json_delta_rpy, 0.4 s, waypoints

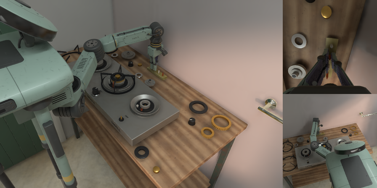R 834 145 41, 0 0 -100, 99 13 0, 6. Base. Camera 25 -737 840, 47 59 -65, 79 -62 1

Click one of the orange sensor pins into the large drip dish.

{"arm": {"position": {"x": -0.8, "y": 0.7, "z": 17.9}, "grip": 0.00}, "base": {"forward": 0.1, "left": 0.0, "turn_left": 0.0}}
